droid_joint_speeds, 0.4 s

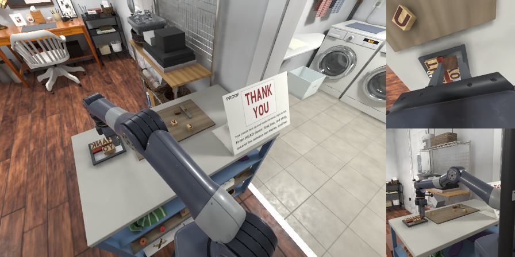R joints -37 70 29 0 81 107, 587 402 65, 0 1 -100, -94 -35 0, 35. Torso joints 502. Base. Head -12 47. Camera 20 139 687, 67 -14 -73, -21 -98 0

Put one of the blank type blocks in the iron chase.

[0.00, 0.04, -0.01, 0.00, -0.03, 0.00, 1.00, 0.000, 0.000, 0.000, 0.000, 0.00, 0.00]
